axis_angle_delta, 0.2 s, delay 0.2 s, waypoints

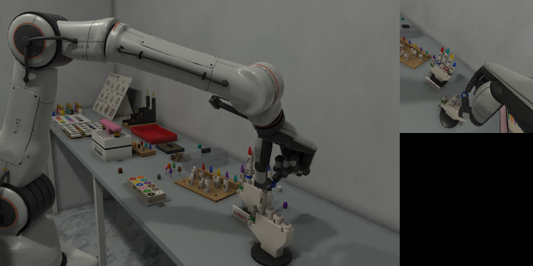R 414 -456 177, 7 7 -100, 96 -26 5, 6, tips 24 47 155, 25 85 156, 9 63 94, -14 59 84, -31 58 76. Base. Camera -327 -705 508, 82 50 -26, 53 -85 2

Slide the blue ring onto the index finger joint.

position: 0.3 1.1 -0.7; rotation: 0.48 -0.36 -0.80 0.1; gripper: 0.3; thumb: 0.0 0.1 0.0; index: 0.0 -0.3 -0.1; middle: 0.0 0.0 0.0; ring: -0.1 0.0 0.0; little: 0.1 0.0 0.0
base: 0.0 0.0 0.0
